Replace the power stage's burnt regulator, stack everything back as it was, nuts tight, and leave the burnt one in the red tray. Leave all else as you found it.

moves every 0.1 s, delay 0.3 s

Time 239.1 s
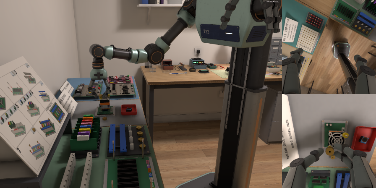C520 R443606547500600500598500521026t500478645i512521646m488520647e517556575 L566510407500600500452500588126t500575645i512426647m488426647e639429431

R501499501500501500500t500501500i500498500m500497499
R501499501500502500500t500504500i500495500m500494499
R501499501500502500500m500495500
R501500501500505500500t500504500i500495500m500496500
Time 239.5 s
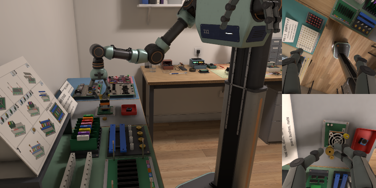C520 R443606547500600500597500524026t500478645i512521646m488520647e517556575 L566510407500600500452500588126t500575645i512426647m488426647e639429431

R501499501500517500500t500504500i500495500m500496500
R500499501500531500500t500504500i500495500m500501500
R500499501500545500500t500499500i500498500m500501500
R501499502500555500500t500503499i500498499m500496499
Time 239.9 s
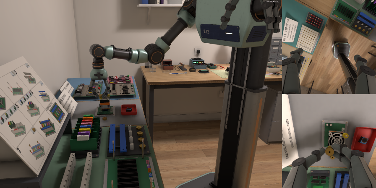C520 R443606547501600500599499517017t500482645i512516646m488516647e517556575 L566510407500600500452500588126t500575645i512426647m488426647e639429431

R501499501500558501500t500506498i500496498m500491497
R501499501500560501500t500507498i500495498m500492498
R501499501500560500500t500506498
R501499501499559500500t500507497i500494498m500492497
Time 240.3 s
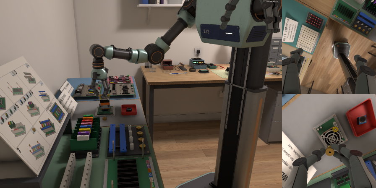C520 R443606547501600500588500452015t500483645i512514647m488516647e517556576 L566510407500600500452500588126t500575645i512426647m488426647e639429431

R501499501500560500500t500508497m500491497
R501499501500559500500
R500499501500560500500t500508497
R500499501500560500500
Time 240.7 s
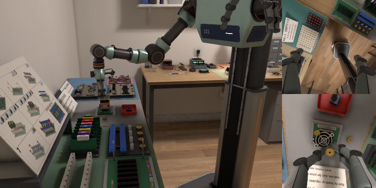C520 R444607547500600500522500402013t500484645i512513646m488516647e517557576 L566510407500600500452500588126t500575645i512426647m488426647e639429431

R500499501500561500500
R500499501500560500500
R500499501500559500500
R500499501500559500500
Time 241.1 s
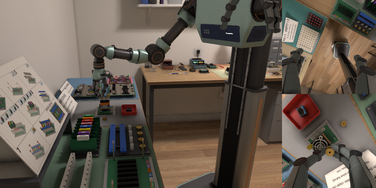C520 R444607547501600500440500420012t500485645i512513646m488515647e517557576 L567510407500600500452500588126t500575645i512426647m488426647e639429431

R501499501500559500500
R501499501500559500500
R501499501500560500500
R501499501500559500500
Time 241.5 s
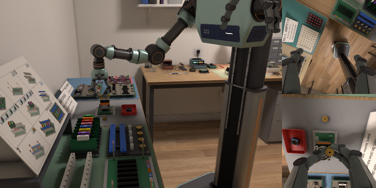C520 R444607547500600500400500492012t500484645i512512646m488515647e518557576 L566510407500600500452500588126t500575645i512426647m488426647e639429431

R501499502500559500500
R501499502500560499500
R501499501500559499500
R501499501500559499500
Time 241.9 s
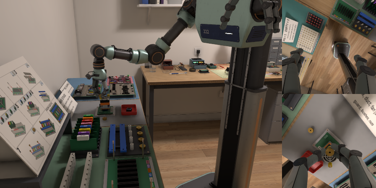C520 R444607546500600500429500570012t500484645i512513646m488515647e518557576 L566510407500600500452500588126t500575645i512426647m488426647e639429431

R501499501500559500500
R501499501500560500500
R501499501500559500500
R501499501500554499500
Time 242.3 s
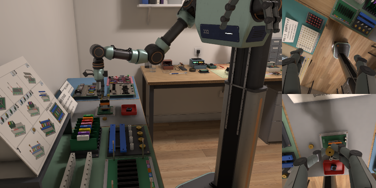C520 R443607546500600500506500600012t500484645i512512646m488515647e517557576 L566510407500600500452500588126t500575645i512426647m488426647e639429431

R501499501500544499500
R501499500500527500500
R502499500500512500500t500507497i500496498m500492497
Rt500505498i500498499m500493498
